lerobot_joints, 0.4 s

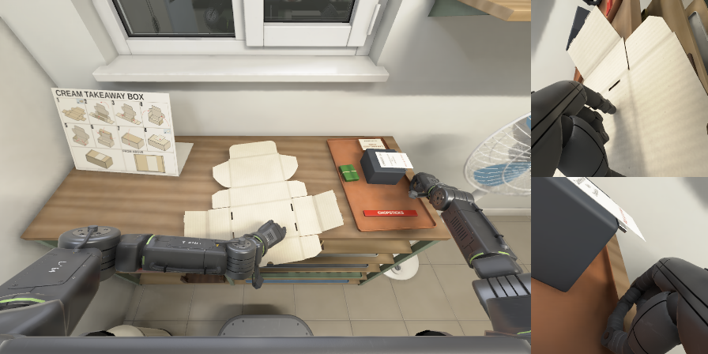R joints 19 46 -14 56 49 -21 5, 577 -544 778, 32 -4 -95, 89 -32 31, 0, tips 17 33 89, 17 40 90, 6 39 51, -9 37 46, -19 36 41. L joints 44 31 -97 116 -8 -59 40, 383 -15 783, 43 9 -90, -47 87 -13, 58, tips 14 8 102, 13 -89 104, 5 -36 62, -9 -34 55, -18 -33 50. Torso joints 741. Base. Head 0 52. Camera 127 4 1405, 62 0 -78, 0 -100 0
{"right_j1.pos": 19.2, "right_j2.pos": 45.7, "right_j3.pos": -14.1, "right_j4.pos": 55.8, "right_j5.pos": 48.8, "right_j6.pos": -20.6, "right_j7.pos": 5.2, "right_grip.pos": 0, "right_thumb_x.pos": 17.2, "right_thumb_y.pos": 33.2, "right_thumb_z.pos": 89.4, "right_index_x.pos": 16.6, "right_index_y.pos": 39.7, "right_index_z.pos": 89.9, "right_middle_x.pos": 5.5, "right_middle_y.pos": 38.6, "right_middle_z.pos": 51.4, "right_ring_x.pos": -8.9, "right_ring_y.pos": 36.7, "right_ring_z.pos": 45.8, "right_little_x.pos": -19.0, "right_little_y.pos": 35.8, "right_little_z.pos": 41.5, "left_j1.pos": 43.6, "left_j2.pos": 30.7, "left_j3.pos": -97.3, "left_j4.pos": 115.8, "left_j5.pos": -8.1, "left_j6.pos": -59.0, "left_j7.pos": 40.2, "left_grip.pos": 72, "left_thumb_x.pos": 14.0, "left_thumb_y.pos": 8.2, "left_thumb_z.pos": 102.2, "left_index_x.pos": 12.7, "left_index_y.pos": -89.2, "left_index_z.pos": 103.7, "left_middle_x.pos": 5.0, "left_middle_y.pos": -36.2, "left_middle_z.pos": 62.4, "left_ring_x.pos": -8.6, "left_ring_y.pos": -33.5, "left_ring_z.pos": 55.5, "left_little_x.pos": -17.5, "left_little_y.pos": -32.5, "left_little_z.pos": 49.9, "t1.pos": 740.8, "forward.pos": 0.0, "left.pos": 0.0, "turn_left.pos": 0.0, "pan.pos": -0.1, "tilt.pos": 51.5}

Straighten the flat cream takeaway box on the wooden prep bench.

{"right_j1.pos": 20.4, "right_j2.pos": 46.2, "right_j3.pos": -15.7, "right_j4.pos": 53.4, "right_j5.pos": 52.5, "right_j6.pos": -19.6, "right_j7.pos": 2.4, "right_grip.pos": 0, "right_thumb_x.pos": 15.2, "right_thumb_y.pos": 32.3, "right_thumb_z.pos": 88.8, "right_index_x.pos": 16.7, "right_index_y.pos": 43.8, "right_index_z.pos": 90.4, "right_middle_x.pos": 5.5, "right_middle_y.pos": 37.5, "right_middle_z.pos": 51.9, "right_ring_x.pos": -8.8, "right_ring_y.pos": 36.8, "right_ring_z.pos": 46.1, "right_little_x.pos": -18.6, "right_little_y.pos": 35.5, "right_little_z.pos": 42.4, "left_j1.pos": 43.5, "left_j2.pos": 30.6, "left_j3.pos": -97.3, "left_j4.pos": 115.5, "left_j5.pos": -8.3, "left_j6.pos": -58.7, "left_j7.pos": 40.3, "left_grip.pos": 70, "left_thumb_x.pos": 16.2, "left_thumb_y.pos": 7.0, "left_thumb_z.pos": 102.4, "left_index_x.pos": 13.1, "left_index_y.pos": -89.3, "left_index_z.pos": 103.7, "left_middle_x.pos": 5.6, "left_middle_y.pos": -35.5, "left_middle_z.pos": 61.6, "left_ring_x.pos": -8.8, "left_ring_y.pos": -33.6, "left_ring_z.pos": 55.3, "left_little_x.pos": -17.2, "left_little_y.pos": -32.5, "left_little_z.pos": 49.8, "t1.pos": 740.4, "forward.pos": 0.0, "left.pos": 0.1, "turn_left.pos": 0.0, "pan.pos": -0.1, "tilt.pos": 51.5}
